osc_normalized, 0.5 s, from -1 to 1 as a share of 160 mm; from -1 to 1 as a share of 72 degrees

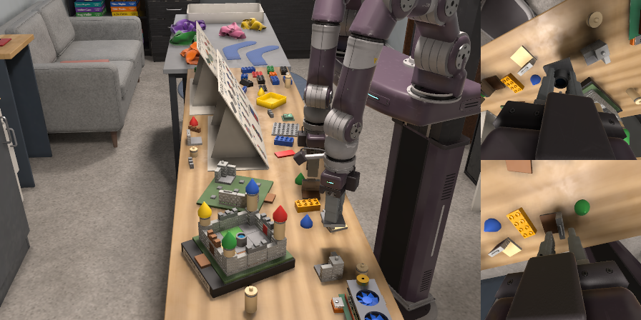R 304 39 75, 0 0 -100, -44 -90 0, 27. L 397 285 111, 0 0 -100, 80 60 0, 25. Base. Camera 974 1058 770, -35 -80 -48, -91 40 0

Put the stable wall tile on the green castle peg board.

[0.013, -0.003, -0.239, 0.004, 0.004, 0.000, 0.62, 0.000, 0.000, 0.000, 0.000, 0.000, 0.000, 1.00, 0.000, 0.000, 0.000]
